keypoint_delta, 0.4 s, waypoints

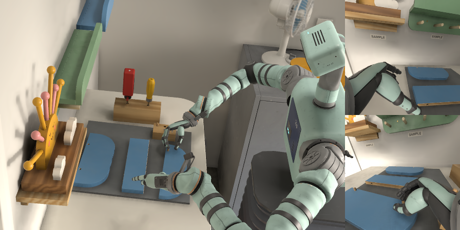R 119 1122 1400, -8 65 -76, -100 -2 9, 16, tips 12 25 104, 20 54 106, 6 52 104. L 40 1030 1118, -18 64 75, 97 0 23, 61, tips 13 11 103, 13 -89 104, 5 -36 62. Base. Camera 1174, 6 57 82, 99 -11 0

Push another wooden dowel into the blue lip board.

R499498500508499501499500502t500500500i500500500m497504504 L497504505495500500496501495t499500500i500499500m500500500 B500500500
